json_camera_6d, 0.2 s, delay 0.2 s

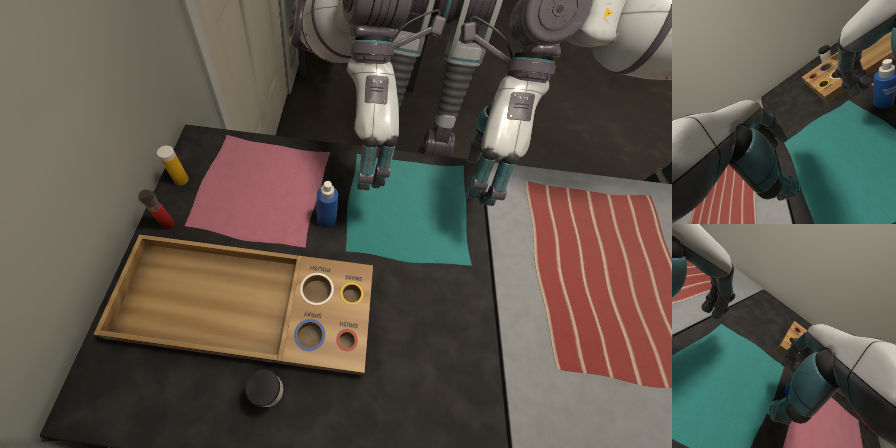R 66 -116 633, -3 48 87, -5 87 -48, 67, tips 21 14 153, 30 102 155, 6 102 155. L 254 -92 629, -3 49 87, 15 -86 49, 67, tips 21 -14 153, 30 -101 155, 6 -102 154. Base. Camera 625, 4 -49 -87
{"right": {"position": [0.066, -0.116, 0.633], "rotation": [0.998, 0.059, 0.006, -0.049, 0.873, -0.485], "gripper": 0.067, "thumb": [0.021, 0.014, 0.153], "index": [0.030, 0.102, 0.155], "middle": [0.006, 0.102, 0.155]}, "left": {"position": [0.254, -0.092, 0.629], "rotation": [-0.989, -0.144, 0.044, 0.147, -0.861, 0.487], "gripper": 0.067, "thumb": [0.021, -0.014, 0.153], "index": [0.030, -0.101, 0.155], "middle": [0.006, -0.102, 0.154]}, "base": [0.000, 0.000, 0.000]}

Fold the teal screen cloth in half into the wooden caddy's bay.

{"right": {"position": [0.064, -0.076, 0.706], "rotation": [0.998, 0.059, 0.005, -0.049, 0.870, -0.490], "gripper": 0.067, "thumb": [0.021, 0.014, 0.153], "index": [0.030, 0.102, 0.155], "middle": [0.006, 0.102, 0.155]}, "left": {"position": [0.252, -0.052, 0.702], "rotation": [-0.988, -0.146, 0.041, 0.147, -0.858, 0.493], "gripper": 0.067, "thumb": [0.022, -0.014, 0.153], "index": [0.030, -0.102, 0.155], "middle": [0.006, -0.102, 0.154]}, "base": [0.000, 0.000, 0.000]}
